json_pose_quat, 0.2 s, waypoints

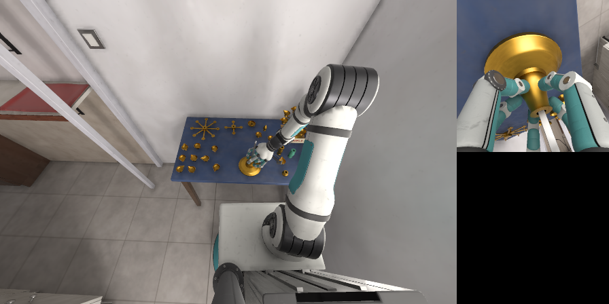R 463 34 66, -3 49 -87, -4 87 49, 40, tips 0 -21 143, 23 -7 145, 16 28 149, -17 26 148, -22 -8 145. Base. Camera 12 187 846, 55 -1 -84, -1 -100 0
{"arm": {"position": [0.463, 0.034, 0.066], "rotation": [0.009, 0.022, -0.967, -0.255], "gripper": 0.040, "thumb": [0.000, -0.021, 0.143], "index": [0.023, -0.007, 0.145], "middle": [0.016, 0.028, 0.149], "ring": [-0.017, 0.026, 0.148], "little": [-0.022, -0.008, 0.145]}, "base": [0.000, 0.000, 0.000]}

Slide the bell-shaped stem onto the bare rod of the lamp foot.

{"arm": {"position": [0.462, 0.033, 0.065], "rotation": [0.009, 0.022, -0.966, -0.259], "thumb": [0.000, -0.022, 0.143], "index": [0.023, -0.008, 0.145], "middle": [0.016, 0.029, 0.148], "ring": [-0.018, 0.025, 0.148], "little": [-0.023, -0.009, 0.145]}}
